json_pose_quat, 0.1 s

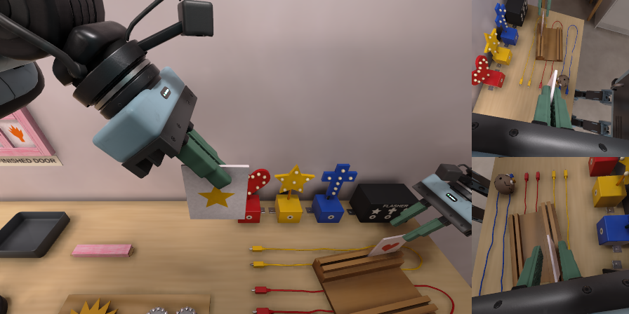R 450 -371 950, -6 60 -80, 98 18 5, 25. L 373 18 1185, 1 -59 -81, -100 -1 0, 3. Base. Camera 188 -1 1353, 79 -1 -61, -1 -100 0
{"right": {"position": [0.450, -0.371, 0.950], "rotation": [0.227, -0.602, -0.733, -0.223], "gripper": 0.025}, "left": {"position": [0.373, 0.018, 1.185], "rotation": [0.218, 0.674, -0.670, 0.221], "gripper": 0.003}, "base": [0.000, 0.000, 0.000]}

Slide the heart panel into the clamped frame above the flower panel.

{"right": {"position": [0.449, -0.369, 0.933]}, "left": {"gripper": 0.000}}
